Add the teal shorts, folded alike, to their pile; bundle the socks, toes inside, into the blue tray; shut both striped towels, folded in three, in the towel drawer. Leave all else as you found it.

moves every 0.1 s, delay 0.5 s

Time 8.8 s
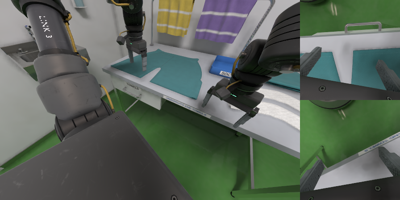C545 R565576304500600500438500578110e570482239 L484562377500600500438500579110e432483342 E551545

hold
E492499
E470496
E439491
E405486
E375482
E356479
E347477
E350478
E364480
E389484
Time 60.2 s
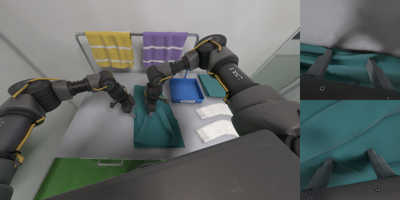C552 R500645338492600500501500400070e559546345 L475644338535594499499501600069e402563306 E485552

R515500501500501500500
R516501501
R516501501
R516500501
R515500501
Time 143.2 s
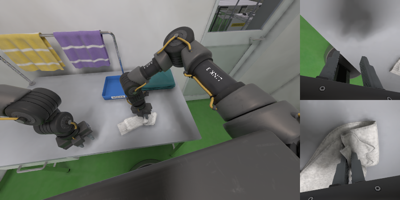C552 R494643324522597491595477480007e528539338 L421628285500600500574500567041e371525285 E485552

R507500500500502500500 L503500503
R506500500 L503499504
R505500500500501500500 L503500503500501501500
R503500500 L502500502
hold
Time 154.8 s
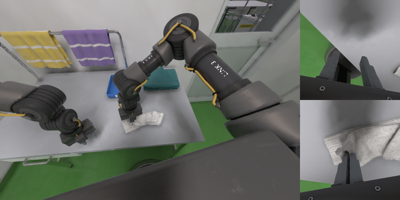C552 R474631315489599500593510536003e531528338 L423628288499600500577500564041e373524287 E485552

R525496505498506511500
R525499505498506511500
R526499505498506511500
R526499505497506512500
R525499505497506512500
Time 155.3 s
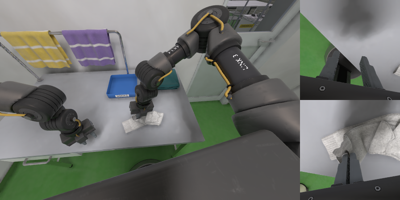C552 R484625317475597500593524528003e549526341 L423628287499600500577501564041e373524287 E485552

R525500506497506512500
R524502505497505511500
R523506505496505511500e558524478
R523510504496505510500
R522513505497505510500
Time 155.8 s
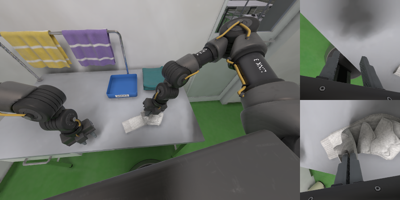C552 R497623320455589501588544516003e584536341 L423628287500600500577500564041e373524287 E485552

R521515505497505509500
R519518505497504507500
R517521504497503504500
R513523502498503502500
R510524501
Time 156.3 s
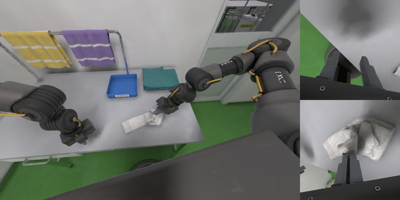C552 R508625322441581501581559507003e606546332 L423628287499600500577500564041e373524287 E485552

R506521501499502501500
R503516501
R501509500
hold
hold
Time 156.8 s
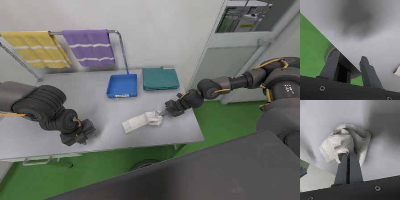C552 R517636324433575502575567499003e621558322 L423628287499600500577501564041e373524287 E485552

hold
hold
R502497500500500499515
R503495500
R502495500
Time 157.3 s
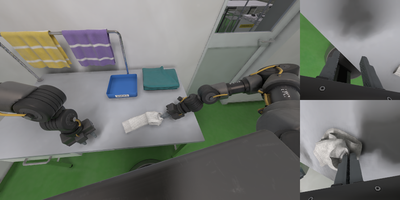C552 R518641324433574502574567498003e621561321 L423628288499600500577501564041e373524287 E485552

hold
hold
hold
hold
hold
hold
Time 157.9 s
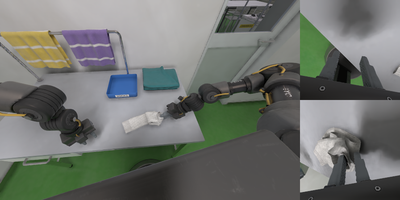C552 R519640324433575502575567497018e622560320 L423628287499600500577501564041e373524287 E485552

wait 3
R510497500
R519494500500499500504e515490488
R519488500501498496500
R511484499502496492507
R501478499503494488500
R495476499504493485500
R491476498505492483500
R489478497505492483504
R486485497504492484500
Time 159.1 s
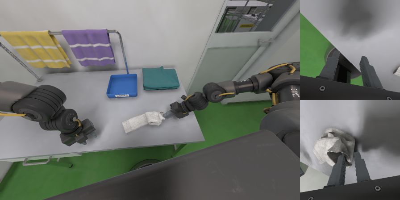C552 R524636324436576501576564499025e625554318 L423627288499600500577501564041e373524287 E485552

R483492497504492485500
R478498496503493487500
R473499495502493489504e435479520
R467500493501493490500e430481516
R464500492501493490500
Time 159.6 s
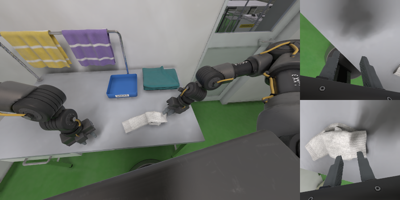C552 R522626323456590500589544513029e607538331 L423628287499600500577501564041e373524287 E485552

R459500492501493490500
R458499492501493490503
R456499491501493491500
R457499491501494491500
R458500491502494491500e433492486
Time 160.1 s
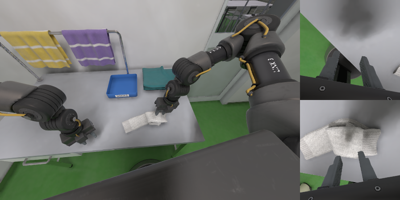C552 R509625321475597499594524525033e574528341 L423628287499600500577501564041e373524287 E485552

R459500492502494491500e436494482
R462503492501495493500e446499482
R465507491500497496503
R467514491
R469519492500499500500
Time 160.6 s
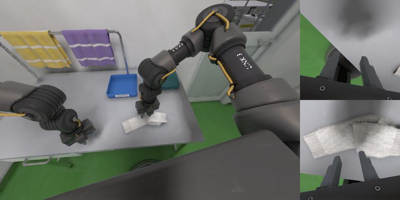C552 R491625317490599498593510535036e547525341 L423628287499600500577501564041e373524287 E485552

R474519493
R481515495
R490508497
hold
hold
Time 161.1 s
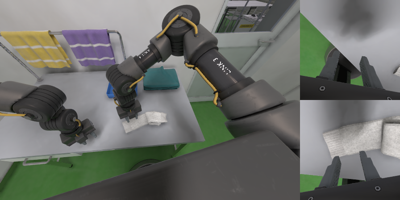C552 R473627314500600499591500542039e521526334 L423628288499600500577501564041e373524287 E485552

hold
hold
R500507500
R501514500
R501519500501501500500
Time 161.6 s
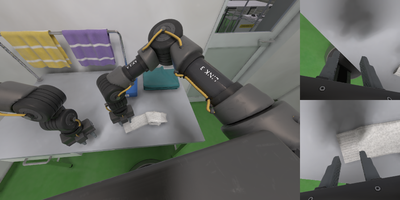C552 R464634312500600499591500542039e513532331 L423628288499600500577501564041e373524287 E485552

R501519500
R500519500
R501518500
R500511500
R500505499
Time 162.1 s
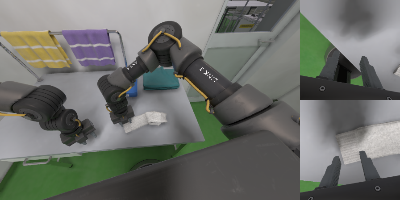C552 R464636312500600499591500542039e513534331 L423628288499600500577501564041e373524287 E485552

hold
hold
R500499500500500500497
R500500500
R500502501
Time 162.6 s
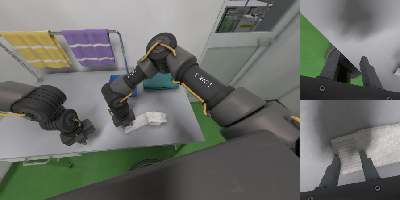C552 R465645312500600500591500541039e512541331 L423628287499600500577501564041e373524287 E485552

R500503500
R500503500
R501503500
R501504500
R501503500
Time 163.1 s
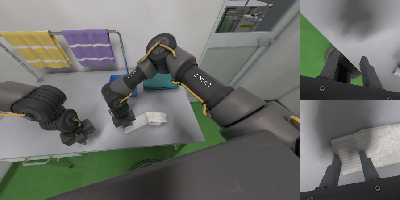C552 R465645312500600500591500541036e512541331 L423628287499600500577501564041e373524287 E485552

R501503500500500500503
R501503500500500500497
R502503500
R503503501500500499490
R503503501
R503503502500500499497
R504503502
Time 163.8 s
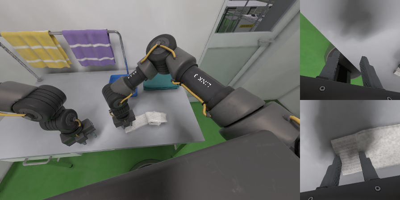C552 R464645312499600500591500541038e512542331 L423628288499600500577501564041e373524287 E485552

R504503502500500500496
R504503502
R504503502500500500495
R504503502
R504503502500500499496
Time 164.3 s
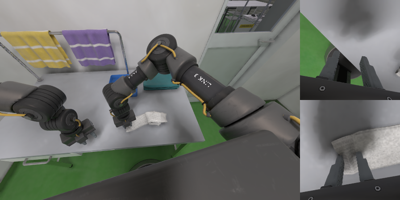C552 R465645312500600500591500542026e512541331 L423628288499600500577501564041e373524287 E485552

R504503502
R505503502500500499493
R506503502500500500493
R506503502
hold
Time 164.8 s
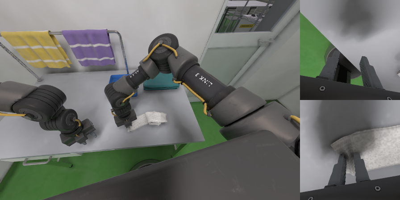C552 R466645313499600500591501542014e514541332 L423628288499600500577501564041e373524287 E485552

hold
R501503501500500499490
hold
hold
hold
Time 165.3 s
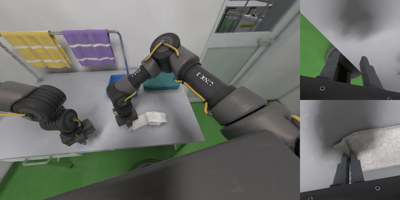C552 R468645313499600500591501542006e515541333 L423628288499600500577501564041e373524287 E485552

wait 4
R501496501500501500500
R503490501500501501500
R505483501500502502500
R508478501500502503500
R510475502500503505500
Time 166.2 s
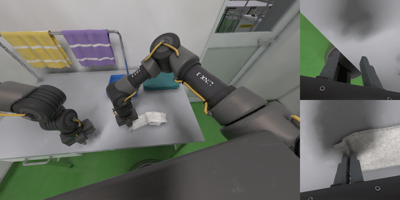C552 R468645313500600500591500542004e515541333 L423628288499600500577501564041e373524287 E485552

R514476503500504507500
R516479504500505508500
R518481504499505509500
R519482504499505510500
R521483504499505510500
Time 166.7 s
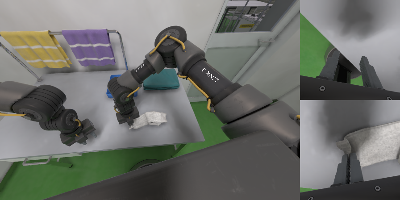C552 R470638314497600500592503540004e519537334 L423628287499600500577501564041e373524287 E485552

R522486505499505511500
R523489505498506511500e551500508
R523493505498506512500
R524495506498506512500
R524497506498506512500
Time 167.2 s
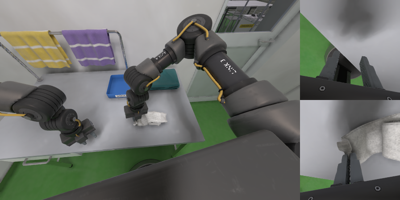C552 R480628316480598501593518531004e541530341 L423628287499600500577501564041e373524287 E485552

R525497506497506512500
R525498505497506512500
R525498505497506513500
R524502505497505513500
R523506505497505512500
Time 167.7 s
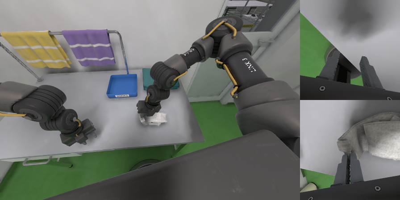C552 R491624318461592502590537522004e568534343 L423628287499600500577500564041e373524287 E485552

R523510505496505512500
R522512505496505511500
R521515505497504509500e543521474
R518518504498504506500e530518479
R514522504498503503500
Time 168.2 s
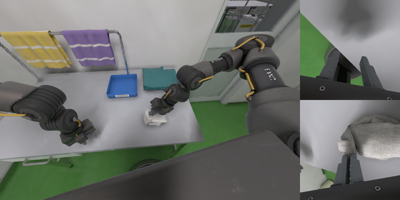C552 R502624321445584502583554512004e593543338 L423628287499600500577500564041e373524287 E485552

R510524503498503501500
R506521502
R504515500499501500500
R501508500
hold
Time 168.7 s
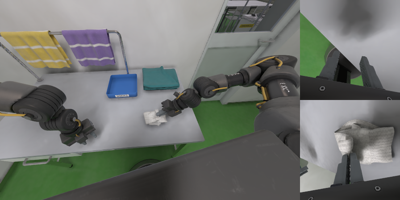C552 R511631323434575503575566504004e615555326 L423628287499600500577501564041e373524287 E485552

hold
hold
R502498500500499500514
R503496500500499501500
R503496500
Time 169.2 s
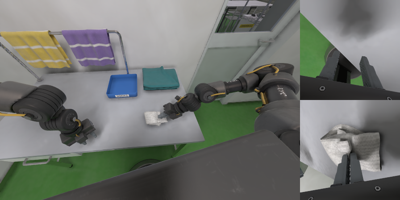C552 R514639323433575502575567501004e618562323 L423628288499600500577501564041e373524287 E485552

hold
hold
hold
hold
R500500500
hold
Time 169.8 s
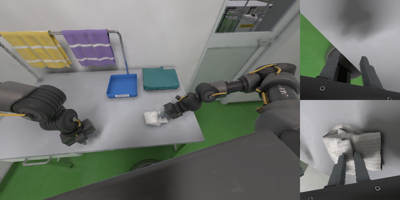C552 R515638323433574502574567502018e619561322 L423628287499600500577501564041e373524287 E485552

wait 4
R509498501
R518495501499501499506
R521492501498503498500
R516490501496505496513
R508488501494509493500
R502486501492511490507
R499486500491513489500e478474520
R499486500491513488508e474473522
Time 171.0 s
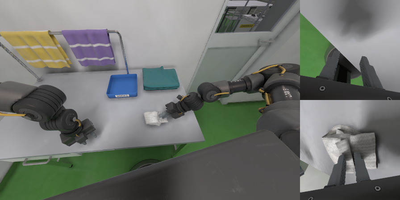C552 R518637323433574502574567501018e622560320 L423628287499600500577501564041e373524287 E485552

R499487500491514488500e472473521 Le500500500
R499488500491514489507e471476519
R499492500492514489500e470476518
R498495500493515490506
R497497501494516491500
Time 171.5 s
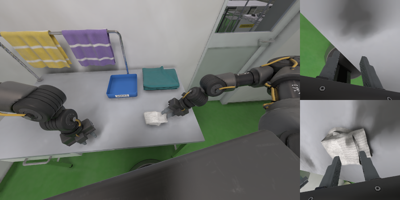C552 R522630324444583503581555480044e618549324 L423628287499600500577501564041e373524287 E485552

R496499500495517493507
R495499501496518494500
R495499500496518494507
R494498500496518493500
R493498500496518493507
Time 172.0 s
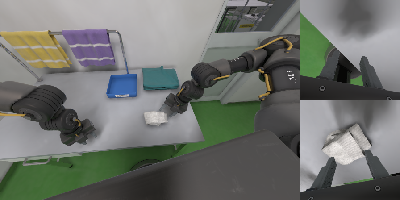C552 R522626324460592502581536453059e605539333 L423628288499600500577501564041e373524287 E485552

R491499500496518493500
R490500500496518494507
R490499500496518494500e464486505
R490499500496518494507
R489499499496518494500
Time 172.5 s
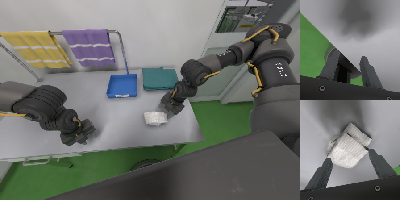C552 R519626324470595505568525431073e594534337 L423628287499600500577501564041e373524287 E485552

R488499499496518493506
R487499499497518493500
R487500499497518494507
R486500499496518494500
R486500499496517494503
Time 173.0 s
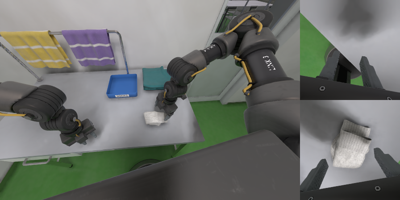C552 R515625324482598506545513412094e577528341 L423628287499600500577501564041e373524287 E485552

R488499499497514495500
R491500499498510497500
R496500499499505498500
hold
hold
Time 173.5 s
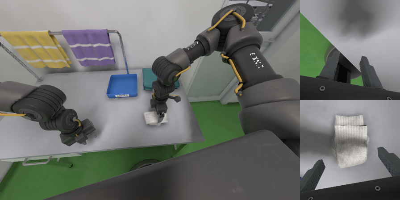C552 R508625324496600502514503401110e559525342 L423628287499600500577501564041e373524287 E485552

hold
hold
R500504501
R500509501
R500515501
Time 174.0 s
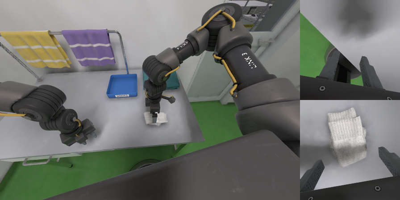C552 R505625324500600500502500400110e555525341 L423628287499600500577501564041e373524287 E485552

R500519501e497513503
R500521501e497514503
R500521501e498515503
R500521500e498517503
R500520500e496516502
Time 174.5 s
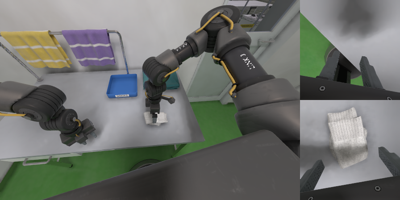C552 R505628324500600500502500400110e554528342 L423628288499600500577501564041e373524287 E485552

R500520500500501500500
R500520500
R500516499
R500512499
R500506500
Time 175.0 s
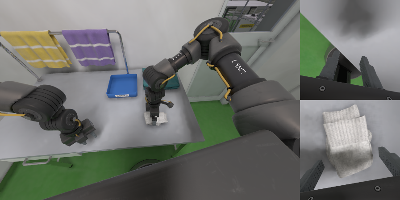C552 R505637324500600500503500400110e553534343 L423628287499600500577501564041e373524287 E485552

hold
hold
hold
hold
hold
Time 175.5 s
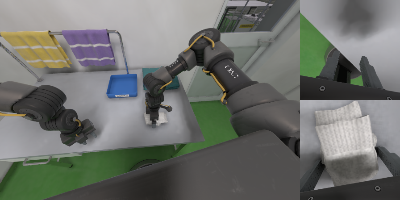C552 R505645324500600500502500400110e551542344 L423628287499600500577501564041e373524287 E485552

R500501500
hold
R500502500
hold
R500501499500500500490
hold
R500501500
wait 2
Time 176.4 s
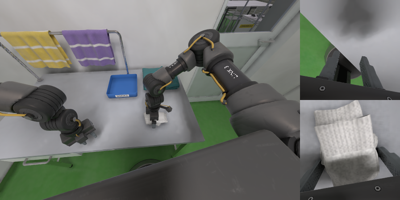C552 R505646324500600500502500400110e551542344 L423628288499600500577501564041e373524287 E485552

hold
R500501499499500500490
hold
hold
hold
R500501500500500500490
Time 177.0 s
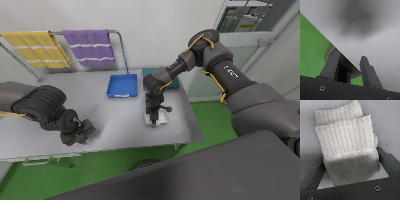C552 R505646324500600500502500400100e551542344 L423628288499600500577501564041e373524287 E485552

hold
hold
hold
R501501499499500500490
hold
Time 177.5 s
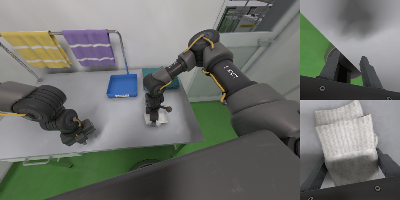C552 R505646324500600500502500400083e551542344 L423628288499600500577501564041e373524287 E485552

hold
R500501500
R500501500499500500490
hold
R500501499500500500497
hold
